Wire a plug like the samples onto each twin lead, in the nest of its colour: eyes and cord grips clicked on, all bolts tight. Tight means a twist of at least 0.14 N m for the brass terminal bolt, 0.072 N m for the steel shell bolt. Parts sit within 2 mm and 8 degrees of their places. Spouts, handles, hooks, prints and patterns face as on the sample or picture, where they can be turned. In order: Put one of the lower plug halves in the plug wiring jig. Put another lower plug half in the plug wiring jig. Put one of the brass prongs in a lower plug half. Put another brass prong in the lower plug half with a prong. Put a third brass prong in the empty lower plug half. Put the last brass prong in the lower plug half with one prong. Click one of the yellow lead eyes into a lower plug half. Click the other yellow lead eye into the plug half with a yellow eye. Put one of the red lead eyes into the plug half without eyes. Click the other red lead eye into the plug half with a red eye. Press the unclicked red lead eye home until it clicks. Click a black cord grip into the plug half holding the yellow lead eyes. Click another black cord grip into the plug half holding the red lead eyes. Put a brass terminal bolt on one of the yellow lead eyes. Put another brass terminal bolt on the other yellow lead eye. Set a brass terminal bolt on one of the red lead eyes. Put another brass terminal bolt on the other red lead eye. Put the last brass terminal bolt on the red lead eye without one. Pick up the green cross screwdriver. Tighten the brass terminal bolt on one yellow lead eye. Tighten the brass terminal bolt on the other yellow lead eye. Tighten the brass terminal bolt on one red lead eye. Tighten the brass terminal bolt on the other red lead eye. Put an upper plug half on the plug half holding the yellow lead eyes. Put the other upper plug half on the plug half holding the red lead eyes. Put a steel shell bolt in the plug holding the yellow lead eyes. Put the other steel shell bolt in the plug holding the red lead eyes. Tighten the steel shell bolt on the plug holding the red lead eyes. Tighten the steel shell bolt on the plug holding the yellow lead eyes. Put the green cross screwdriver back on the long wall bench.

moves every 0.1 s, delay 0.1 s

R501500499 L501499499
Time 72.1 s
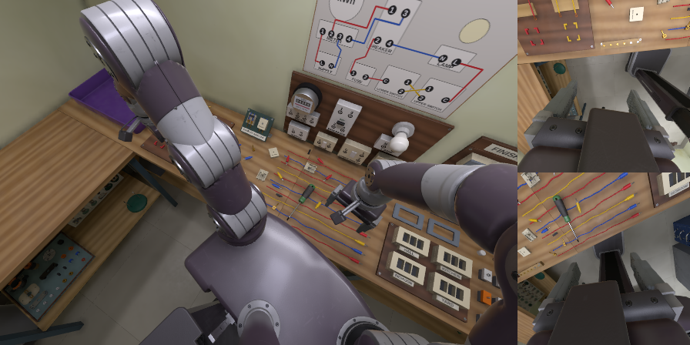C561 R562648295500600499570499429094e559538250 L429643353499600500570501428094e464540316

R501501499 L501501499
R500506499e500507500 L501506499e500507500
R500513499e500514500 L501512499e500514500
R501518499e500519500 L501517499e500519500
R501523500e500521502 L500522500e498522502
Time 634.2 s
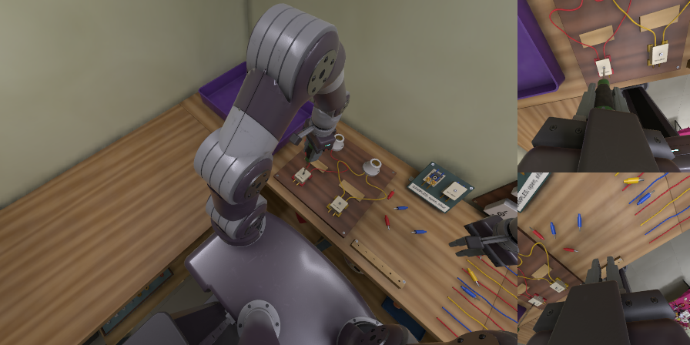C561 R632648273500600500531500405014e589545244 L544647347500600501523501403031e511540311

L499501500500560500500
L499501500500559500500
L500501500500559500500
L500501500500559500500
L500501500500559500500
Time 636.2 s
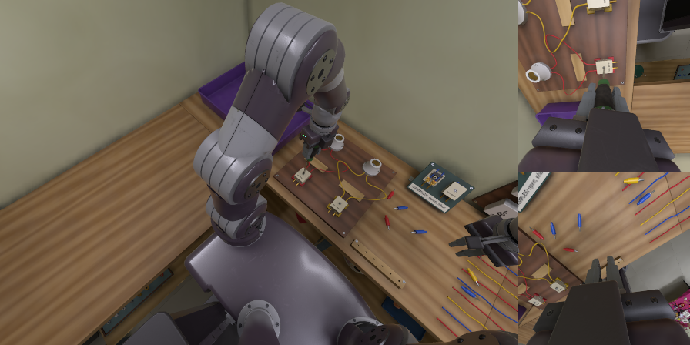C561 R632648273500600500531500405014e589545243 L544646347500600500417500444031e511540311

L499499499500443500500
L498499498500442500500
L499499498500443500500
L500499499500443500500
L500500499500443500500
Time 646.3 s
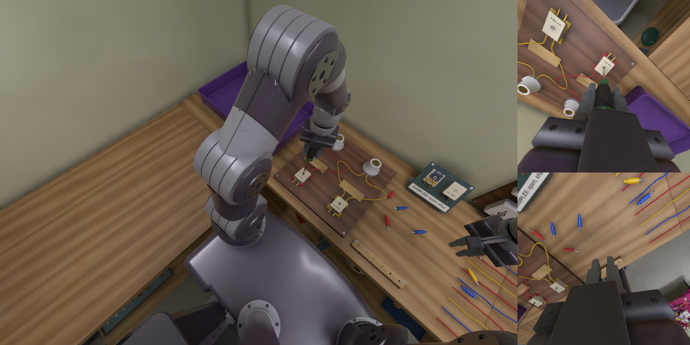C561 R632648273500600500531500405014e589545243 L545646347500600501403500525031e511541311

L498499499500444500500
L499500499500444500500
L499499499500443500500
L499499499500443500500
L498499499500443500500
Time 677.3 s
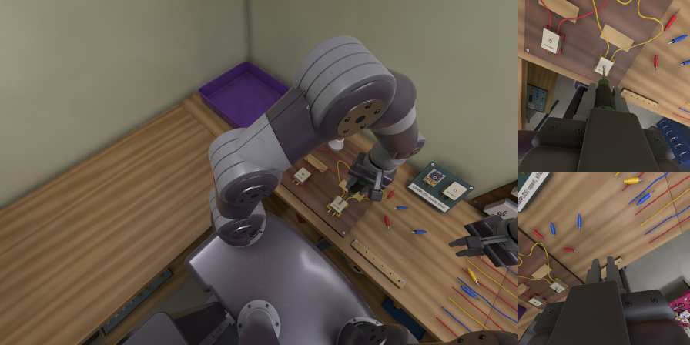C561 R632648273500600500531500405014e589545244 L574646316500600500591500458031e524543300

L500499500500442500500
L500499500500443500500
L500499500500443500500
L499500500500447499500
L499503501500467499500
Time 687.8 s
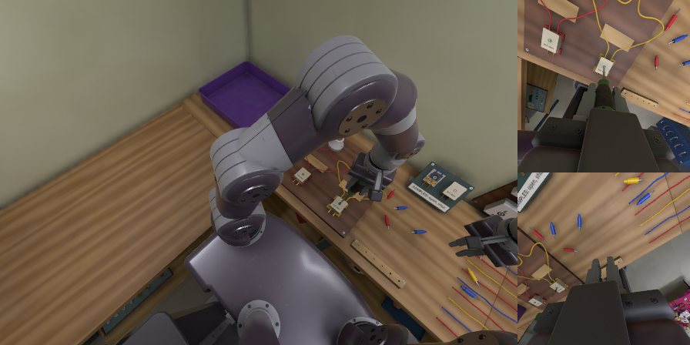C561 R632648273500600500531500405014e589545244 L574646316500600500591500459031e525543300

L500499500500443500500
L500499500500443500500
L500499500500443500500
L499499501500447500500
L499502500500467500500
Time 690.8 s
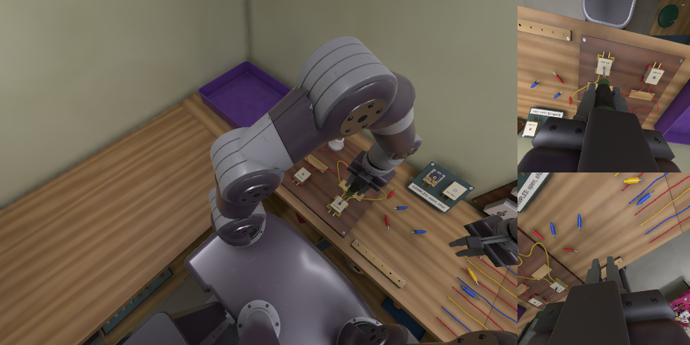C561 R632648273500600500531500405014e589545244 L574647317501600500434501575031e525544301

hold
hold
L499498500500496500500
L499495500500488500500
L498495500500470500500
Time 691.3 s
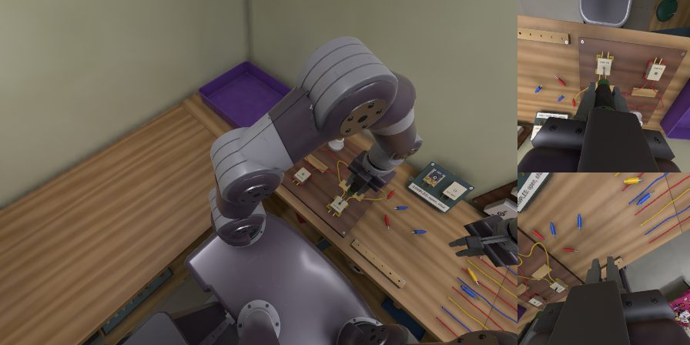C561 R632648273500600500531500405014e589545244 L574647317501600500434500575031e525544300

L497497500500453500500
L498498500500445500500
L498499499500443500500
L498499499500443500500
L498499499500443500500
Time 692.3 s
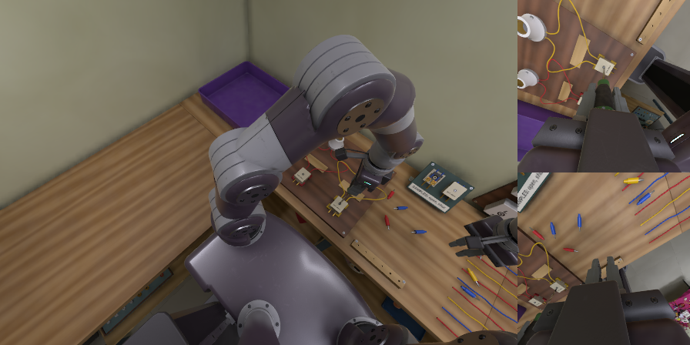C561 R632648273500600500531500405014e589545244 L573646317500600500462500408031e524543300

L499499498500443500500
L499499499500442500500
L500500499500443500500
L500500499500443499500
L500499499500443499500
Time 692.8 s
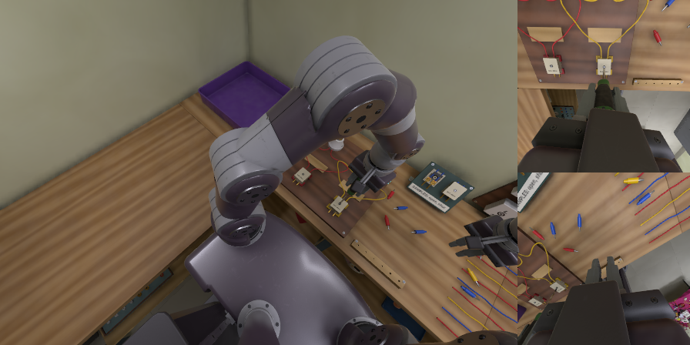C561 R632648273500600500531500405014e589545244 L574646316500600500565500424031e525543300

L500498499500443500500
L500499500500443500500
L500499500500443499500
L499499500500443499500
L499499500500443500500
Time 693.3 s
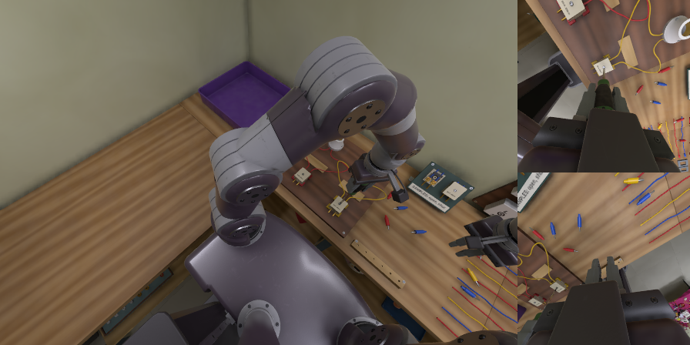C561 R632648273500600500531500405014e589545244 L574646316501600500597499523031e525543300

L500500500500447500500
L500503500500468499500
L499505500500493499500
L498503500500523500500
L498502499500547500500
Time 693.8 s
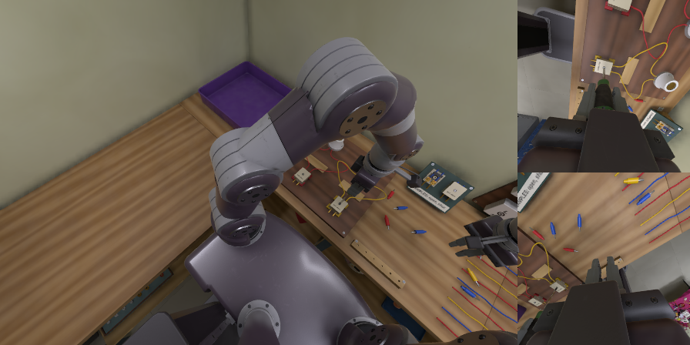C561 R632648273500600500531500405014e589545244 L574647316501600500571499570031e525544300

L498501499500556500500
L498501499500559500500
L498501499500559500500
L498501499500559500500
L498501499500559500500
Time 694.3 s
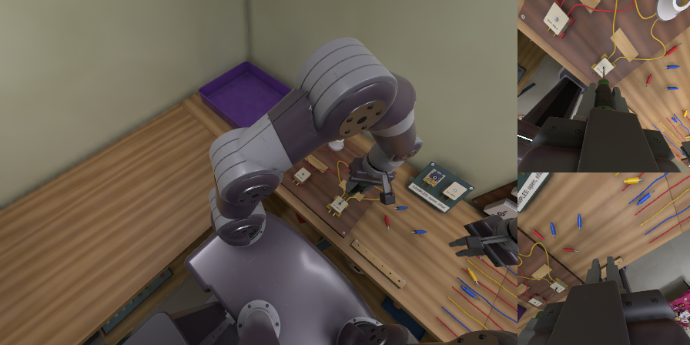C561 R632648273500600500531500405014e589545244 L574647316501600500596499472031e525544300

L498501500500559500500
L498501500500560501500
L498501500500559501500
L498501500500559500500
L498501500500559500500
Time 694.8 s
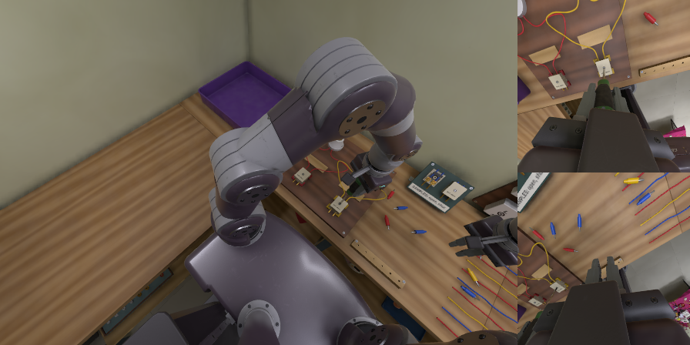C561 R632648273500600500531500405014e589545244 L574648316501600501517500401031e525544300

L498501500500559500500
L499501501500559501500
L499501501500559501500
L499501500500559500500
L499501500500560500500
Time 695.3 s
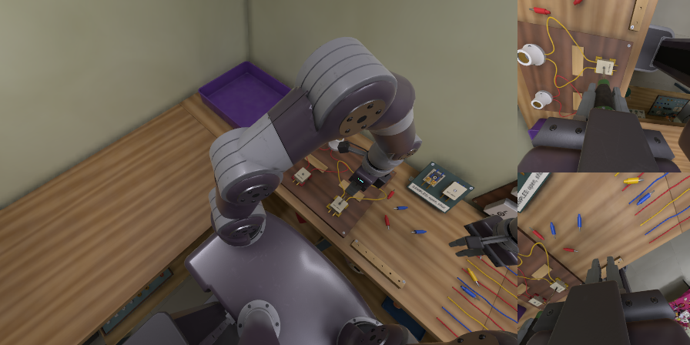C561 R632648273500600500531500405014e589545244 L574648317501600500419501441031e525544300

L499501500500560500500
L499501500500559500500
L499501500500559500500
L499501499500559500500
L499501499501555500500
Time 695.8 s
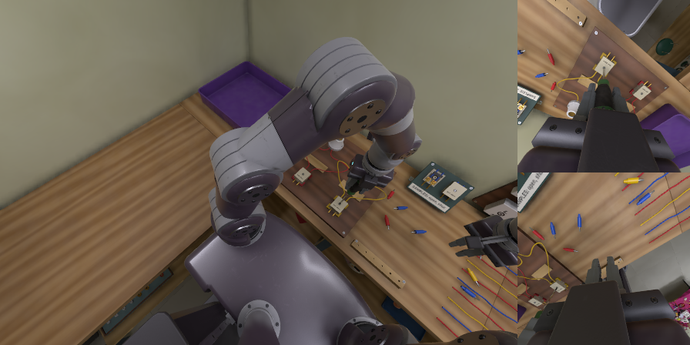C561 R632648273500600500531500405014e589545244 L574648317501600500412501547031e525544301

L499501499500534500500
L499501500500512500500
Le506498502
L499501500500501500500
hold
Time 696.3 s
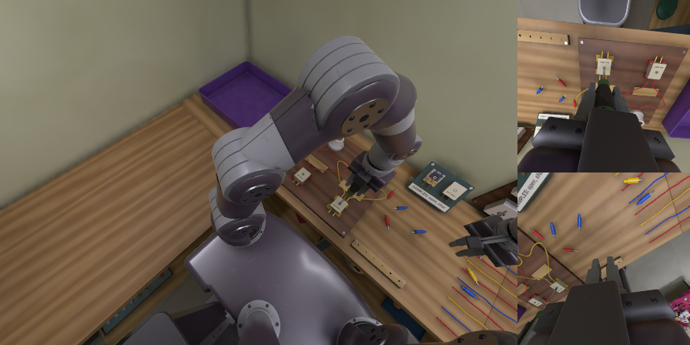C561 R632648273500600500531500405014e589545244 L574648317501600500438500578031e526544301

L498501500500500500500
L498498500500496500500
L498495500500488500500
L499495500500470500500
L498497500500453500500
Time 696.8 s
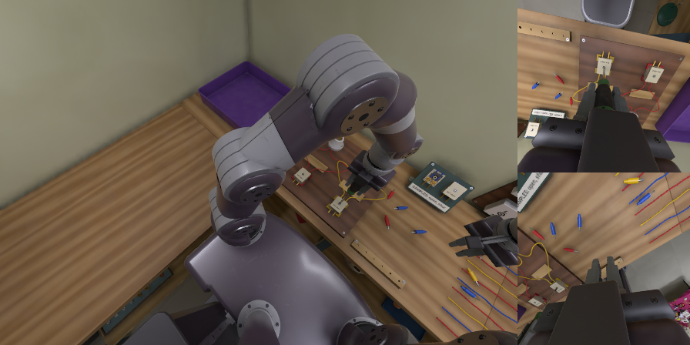C561 R632648273500600500531500405014e589545244 L574647317501600500427500568031e525543300

L498498500500445500500
L498499499500443500500
L498499499500442500500
L498499499500443500500
L498499499500443500500
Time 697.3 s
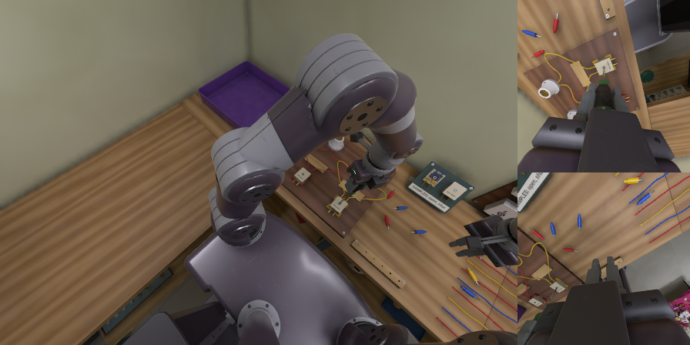C561 R632648273500600500531500405014e589545244 L574646317501600501405501470031e525543300

L499499499500443500500
L499499499500442500500
L499499499500443500500
L499499499499443500500
L499499499499443500500
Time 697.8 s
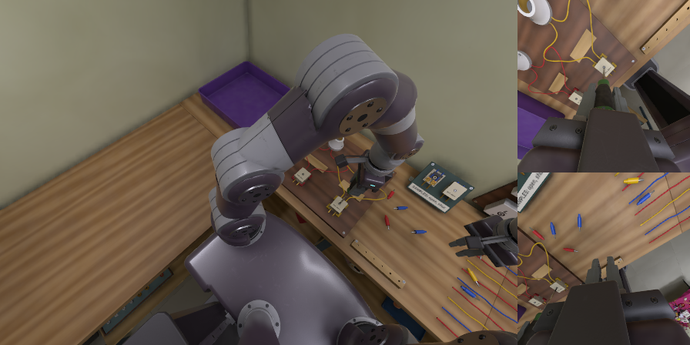C561 R632648273500600500531500405014e589545244 L574646316500600501483501401031e525543300

L499499499500444500500
L499499499500443500500
L499499499500442500500
L500499499500442500500
L500499499500443499500
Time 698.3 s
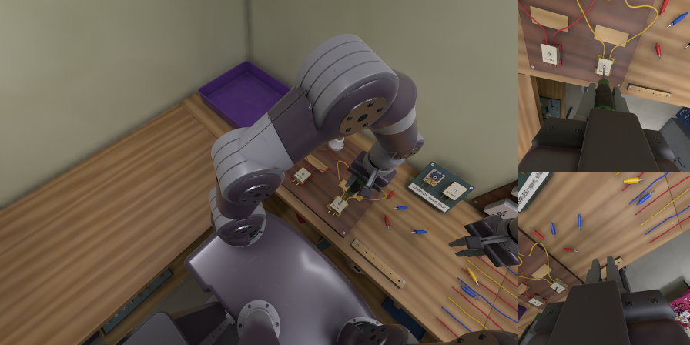C561 R632648273500600500531500405014e589545244 L574646316500600500580500440031e525543300

L500499499500443499500
L500499500500443500500
L500499500500443500500
L499500500500442500500
L499500500500447500500
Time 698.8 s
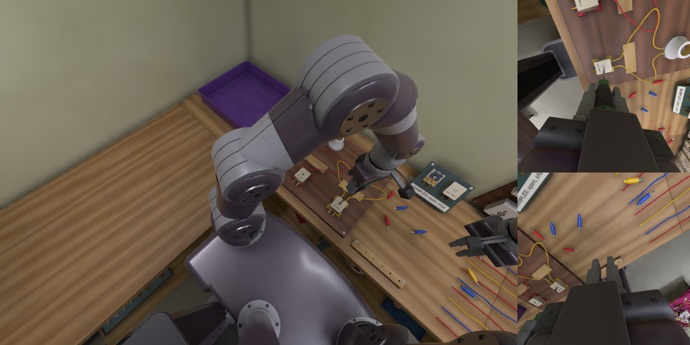C561 R632648273500600500531500405014e589545244 L574646316501600500590499544031e525543300

L499502500500468500500
L499505500500493500500
L499504500500523499500
L498502499500546500500
L498501499500557500500
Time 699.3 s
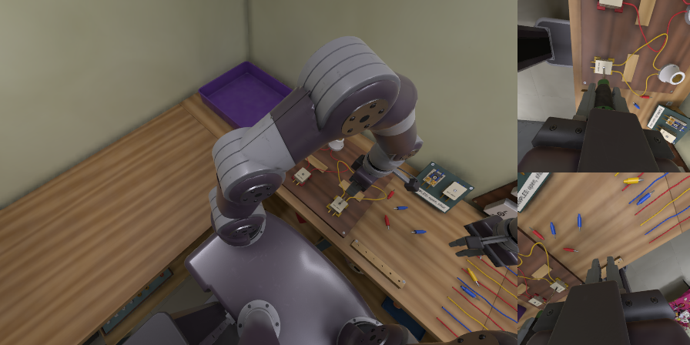C561 R632648273500600500531500405014e589545244 L574648316501600500583499556031e526544300

L498501499500560500500
L498501499500559500500
L498501499500559500500
L498501500500559500500
L498501500500559500500
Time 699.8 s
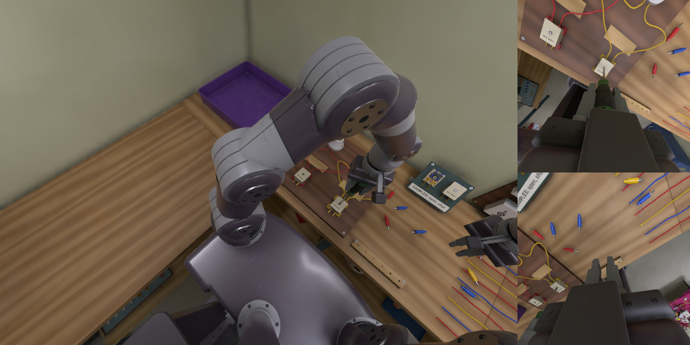C561 R632648273500600500531500405014e589545244 L574648316501600500587500451031e526544300

L498501500500559500500
L498501500500559500500
L498501500500559500500
L498501500500559500500
L499501500500559500500
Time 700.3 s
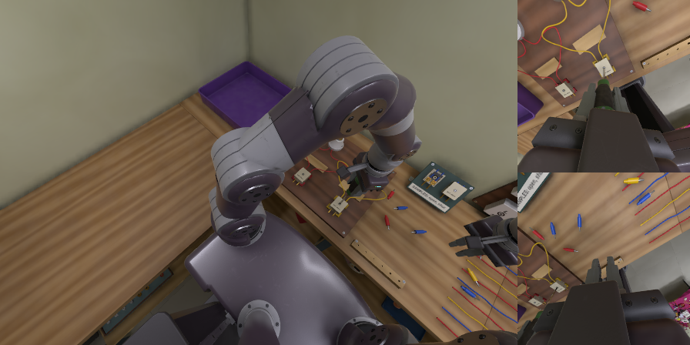C561 R632648273500600500531500405014e589545244 L574648317501600500495501400031e525543300

L499501500500559500500
L499501500500559500500
L499501500500559500500
L499501500500559500500
L499501500500560500500
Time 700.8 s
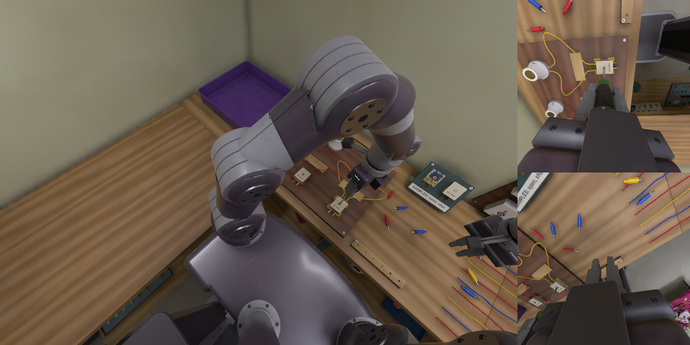C561 R632648273500600500531500405014e589545244 L574648317501600501408501460031e525544300

L499501500500560500500
L500501500500559500500
L500501500500559500500
L499501499501555500500
L499501499501535500500
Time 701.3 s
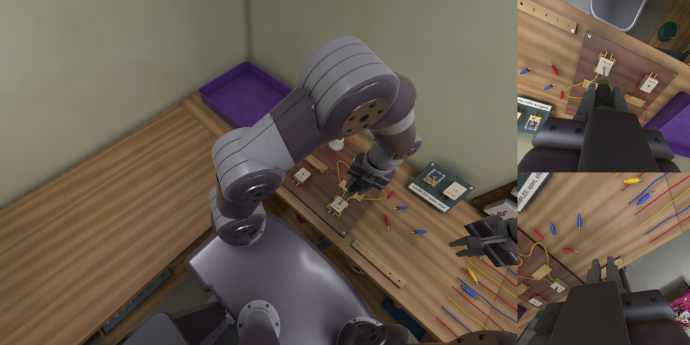C561 R632648273500600500531500405014e589545244 L574648317501600500424500565031e526544301

L499501500500512500500
hold
L499501500500501500500
hold
L498498500500496500500
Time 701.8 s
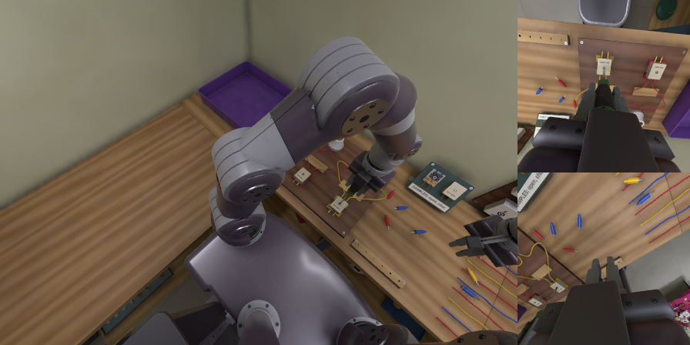C561 R632648273500600500531500405014e589545244 L574648317501600500438500578031e526544301

L498495500500488500500
L498495500500470500500
L499496500500453500500
L498498500500445500500
L498499500500443500500
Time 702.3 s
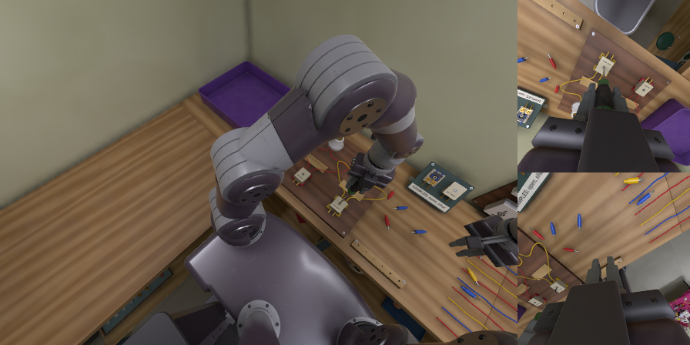C561 R632648273500600500531500405014e589545244 L574646317501600500406501535031e525543300

L498499499500443500500
L498499499500443500500
L498499499500443500500
L498499499500443500500
L499500499500443500500
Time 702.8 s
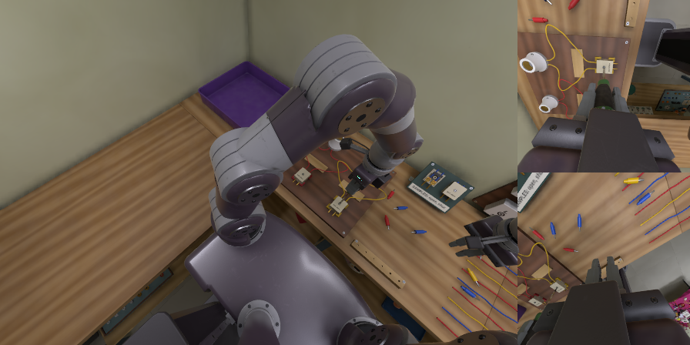C561 R632648273500600500531500405014e589545244 L574646317501600501426501432031e524543300

L499500499500443500500
L499499498500442500500
L499499498499442500500
L499499499499443500500
L499499499500443500500
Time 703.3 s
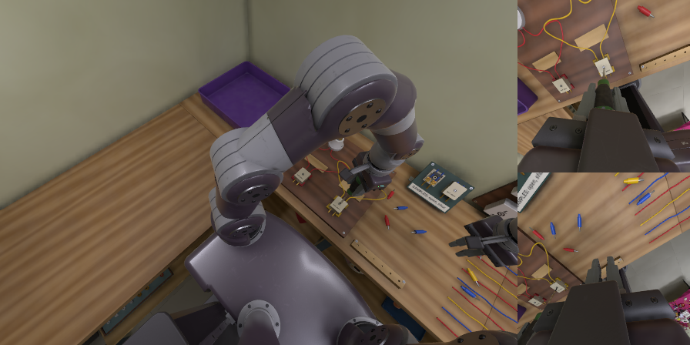C561 R632648273500600500531500405014e589545244 L574647316500600500526500404031e525543300

L500499499500443500500
L500499499500443499500
L500499500500443499500
L499499500500443500500
L500499500500442500500
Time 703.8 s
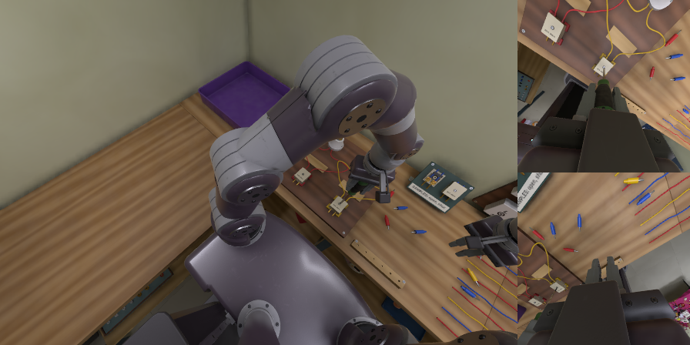C561 R632648273500600500531500405014e589545244 L574646316501600500598499479031e525543300

L500499500500443500500
L500499500500443500500
L500500500500447500500
L499502500500467499500
L499505500500492499500
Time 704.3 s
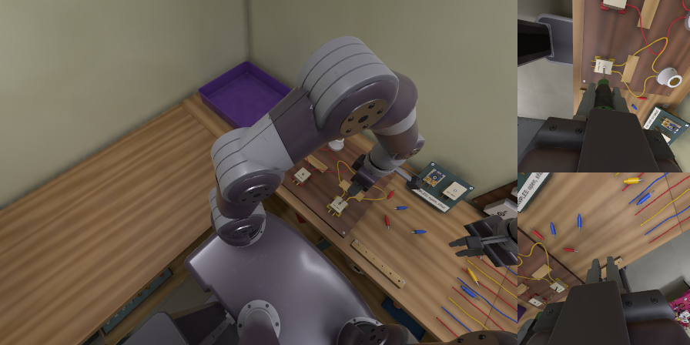C561 R632648273500600500531500405014e589545244 L574647316501600500569500572031e525544300

L499503499500521500500
L498502499500545500500
L498502499500555500500
L498501499500556500500
L498501499500557500500
